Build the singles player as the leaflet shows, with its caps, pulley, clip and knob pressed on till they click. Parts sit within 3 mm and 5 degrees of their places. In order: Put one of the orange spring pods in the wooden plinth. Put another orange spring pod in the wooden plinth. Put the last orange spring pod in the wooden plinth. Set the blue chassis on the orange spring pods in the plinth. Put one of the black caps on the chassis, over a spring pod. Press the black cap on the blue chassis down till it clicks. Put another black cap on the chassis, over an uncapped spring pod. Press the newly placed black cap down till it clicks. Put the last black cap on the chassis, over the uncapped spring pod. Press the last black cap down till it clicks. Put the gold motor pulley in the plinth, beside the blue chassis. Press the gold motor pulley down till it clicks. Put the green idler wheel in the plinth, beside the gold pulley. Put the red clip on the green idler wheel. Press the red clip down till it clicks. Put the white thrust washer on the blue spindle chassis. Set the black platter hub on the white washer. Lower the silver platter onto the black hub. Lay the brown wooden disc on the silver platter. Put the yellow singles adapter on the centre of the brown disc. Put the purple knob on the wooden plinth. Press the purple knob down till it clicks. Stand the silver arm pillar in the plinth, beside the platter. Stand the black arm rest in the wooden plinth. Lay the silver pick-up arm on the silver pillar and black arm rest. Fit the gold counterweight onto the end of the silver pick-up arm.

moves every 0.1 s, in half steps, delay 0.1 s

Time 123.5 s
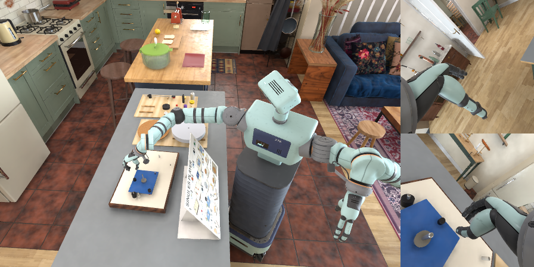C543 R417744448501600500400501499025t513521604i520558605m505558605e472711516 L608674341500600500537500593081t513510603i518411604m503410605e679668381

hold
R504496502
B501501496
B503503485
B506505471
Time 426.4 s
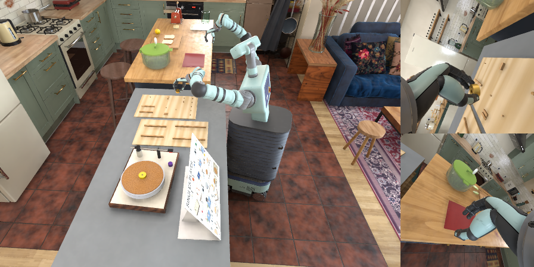C543 R520692728500600500413500550037t513514605i520564606m505564606e594690744 L462735620462591483588530463020t513482604i521449607m505448604e501687545

L468500412521472507500
L467500414521472507500
L467500414520472509500e525512445
L467498414520472509500
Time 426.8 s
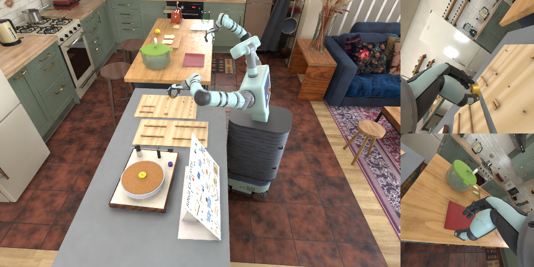C543 R520692728500600500413500550037t513514605i520564606m505564606e594690744 L453735599460591490592540493020t513482604i521449607m505448604e506691530

L467498414520472509500
L467500414520472509500
L467500414522472510500
L467500414522472510500
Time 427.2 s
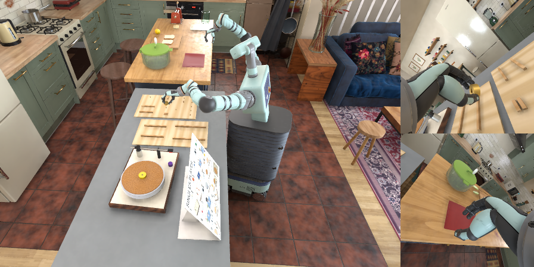C543 R520691728500600500413500550037t513514605i520564606m505564606e594690744 L445736580455589496588544519020t513482604i521449607m505448604e513694519

L468500415521472507500
L468500417521472507500
L468498417520472509500
L468498417520472509500e517500486
